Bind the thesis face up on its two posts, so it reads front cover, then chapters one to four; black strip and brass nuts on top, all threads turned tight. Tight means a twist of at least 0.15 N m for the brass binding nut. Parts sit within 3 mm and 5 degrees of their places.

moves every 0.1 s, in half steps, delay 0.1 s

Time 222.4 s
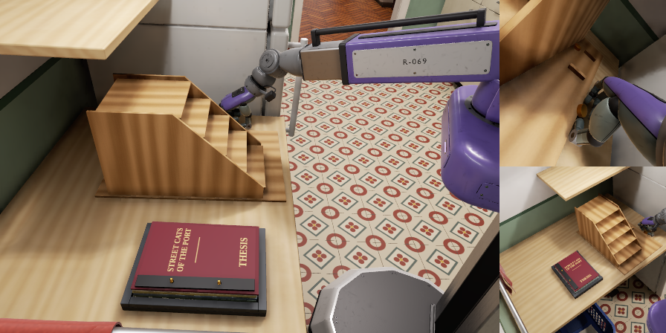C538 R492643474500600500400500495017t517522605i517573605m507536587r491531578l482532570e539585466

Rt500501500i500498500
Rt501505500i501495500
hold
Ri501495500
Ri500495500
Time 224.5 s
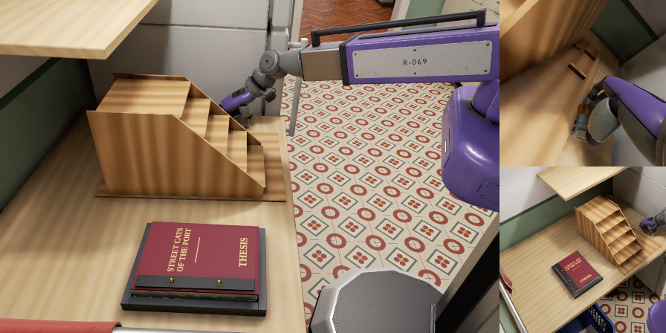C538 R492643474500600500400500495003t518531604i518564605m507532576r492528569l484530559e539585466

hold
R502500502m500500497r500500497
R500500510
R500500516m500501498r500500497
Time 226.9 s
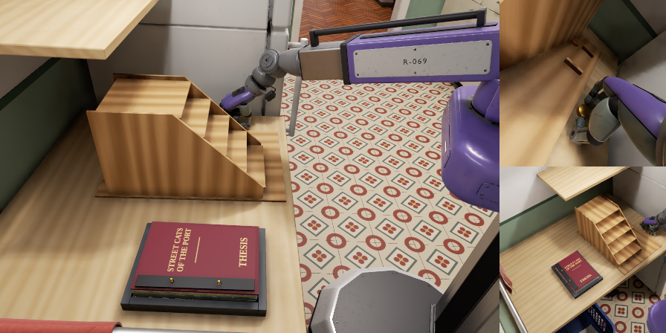C538 R492644478500600500400500495013t517526604i517572605m506536586r492531578l482532570e539586469

Ri500496500
Ri500495500
Ri501495500
Rt501502500
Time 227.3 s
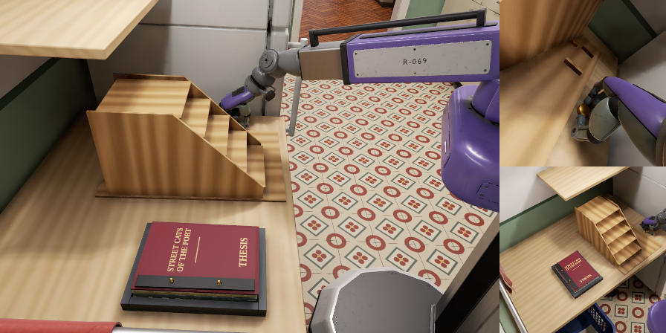C538 R492644478500600500400500495007t517530604i518567605m506536586r492531578l482532570e539586469

Rt501499499i500500501
Rt500501498i500498499m500500499r500500498
Rt500503498i500496498m500498496r500499496l501499496
Rl502499496
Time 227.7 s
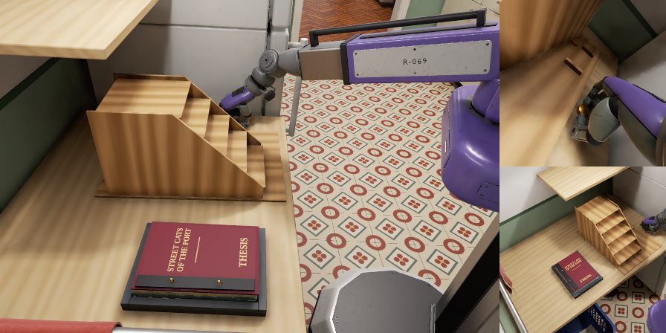C538 R492644478500600500400500495007t517529603i518566604m507536586r492531578l482532570e539586469

Rt501504499i501495499m500498496r500499496
Rm500498496r500499496l502500496
Rt500504499m500498496r500499496l501499496
Rt500505499m500499496r500499496l501499496
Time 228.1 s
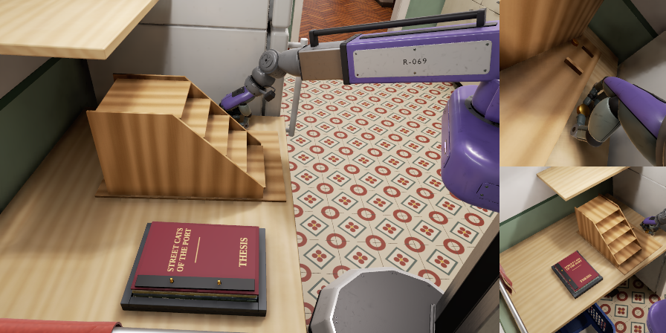C538 R492644478500600500400500495004t518530604i518565604m507533581r492530573l484531564e539586469

Rm500499496r500499496l500499496
Rm500499496r500499496
Rm500499496r500499496l500500498
Rm500499496r500499496l501501498
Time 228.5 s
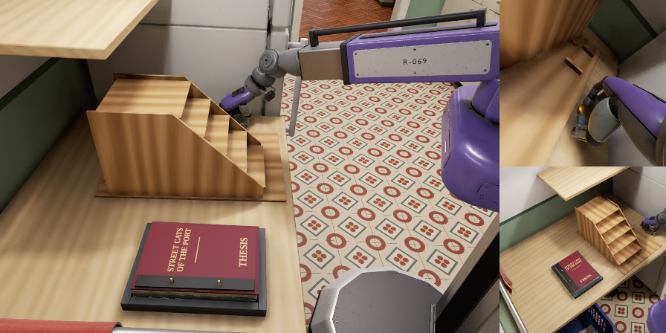C538 R492644478500600500400500495003t518530604i518565604m507532576r492529569l483530560e539586469

R502498500
R502488500i500495498m500500497r500500496l500501499
R502472498
R506444494500494500500t500504498i501496498m500501499
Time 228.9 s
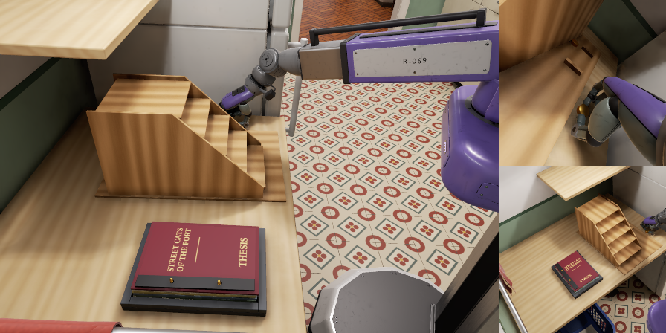C538 R492643478500600500400500495003t518530604i518565605m507531572r492528566l483531557e539585469

R514420488500484500500t500502498i501498499m500501501r500501499l501500502
R530406472498464500500m500501503r499501501l501500504
R546408454498446500500t500503499i500496499m500501503
R558422436500426500500
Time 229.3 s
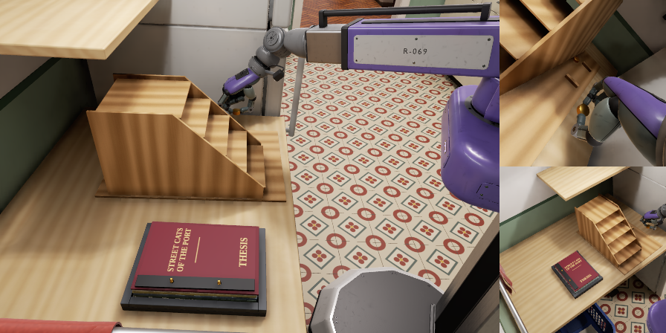C538 R495627474500600500402500479003t518531604i518566605m507532573r492529566l483531559e541574468

R566440424500412500500t500503499i501495498m500501500r500500498l500500501
R566458412498404500500t500504498i501494497m500500498r500500497l500500499
R564470404496400498500m500500497r500500496
R556480398498400498500t500505498l501500499
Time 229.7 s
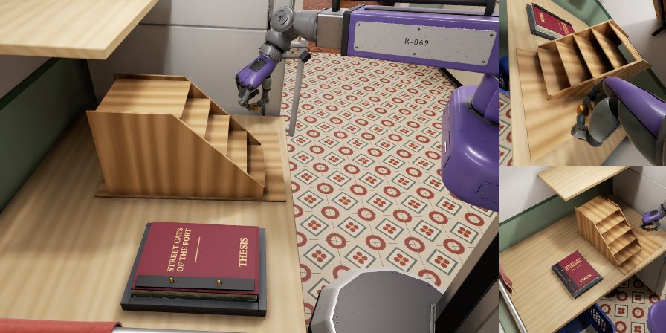C538 R508616458499600501431500427003t518530604i518565605m507533573r492529566l483531559e545563466

R550488392498402498500m500500498r500500497l501500499
R537494386498406498500
R525498382498410496500
R511502380498418496500
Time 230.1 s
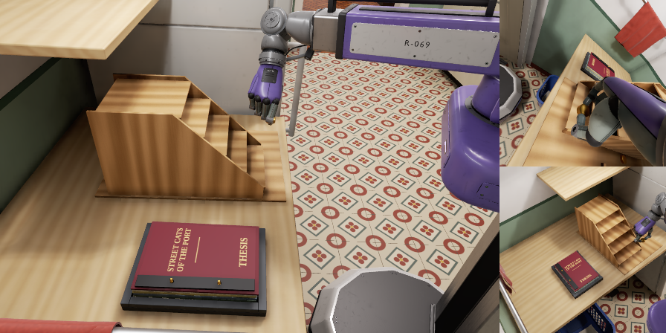C538 R517614436499600501490501400003t517530604i518565604m507533571r492529564l483531557e540561454

R499504380498426498500
R487504380496434498500
R477504380496440498500
R467506386498448500500
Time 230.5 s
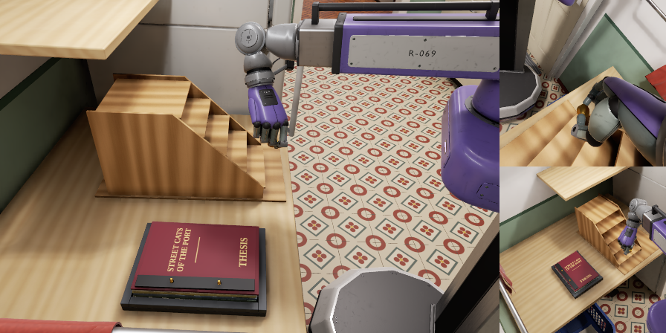C538 R516615412500600501539501408003t517530604i518565604m507533570r492529564l483531557e527561432

R459506386498454500500
R452506390498460500500
R448504392498464500500
R446504398498470500500
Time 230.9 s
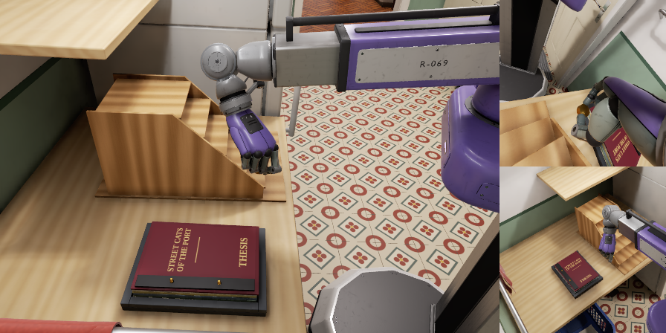C538 R507616389500600501566501425003t517530604i518565604m507533570r492529564l483531557e513563409

R446504402498474500500
R446506408498478500500
R446504414498480502500
R448504418498482502500
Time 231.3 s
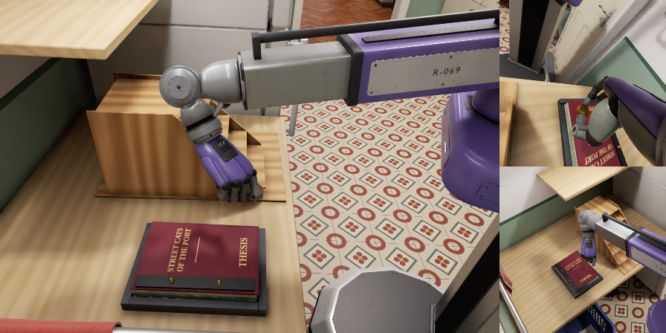C538 R496618370501600501578500438003t517530604i518565604m507533570r492529564l483531557e498564389

R448504422498484502500
R448506424498484500500
R448504426498486500500
R450506428498486502500
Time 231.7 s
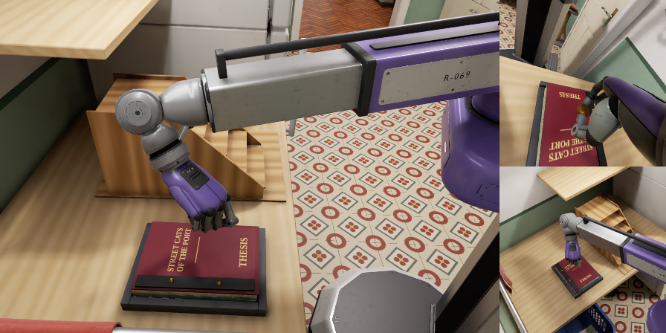C538 R485619354501600501585500448003t517530604i518565604m507533570r492529564l483531557e485565373

R452506430498488502500
R454508432498488502500
R456512436500488500500
R470518456500492500500
